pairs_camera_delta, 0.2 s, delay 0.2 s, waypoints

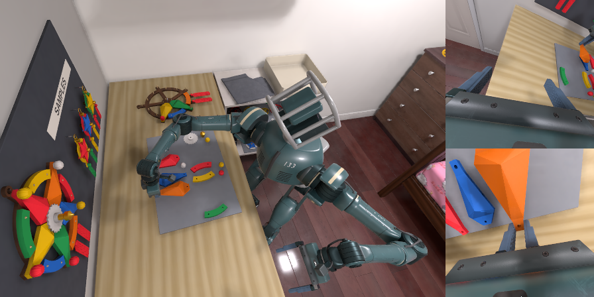R -294 197 1069, -4 59 81, 25 79 -56, 18. L 211 401 792, -79 44 43, -22 -86 46, 110. Base. Camera 1077, 5 -59 -81

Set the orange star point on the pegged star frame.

R: position x=+0 y=+0 z=+1 rotation rx=+0.1 ry=-0.1 rz=-0.5 grip=-5 | L: position x=+0 y=+0 z=+0 rotation rx=+0.3 ry=+0.6 rz=-0.1 | base forward=-17 left=-27 turn_left=+0.0
